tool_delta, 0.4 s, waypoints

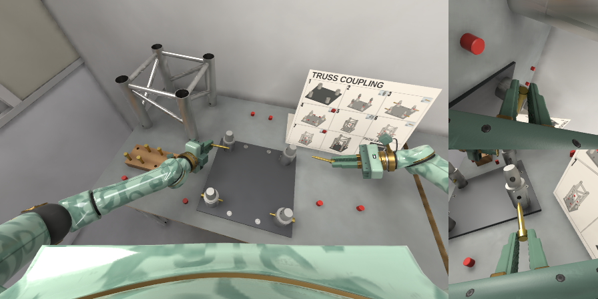R 405 553 304, -83 51 24, 32 6 95, 14. L -59 564 386, 48 40 78, 10 -91 41, 15. Base. Head 0 57. Camera 634, 0 84 54, 100 0 0

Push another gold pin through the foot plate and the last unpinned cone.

R489505539502501491486 L500500500500500500485 B500500500
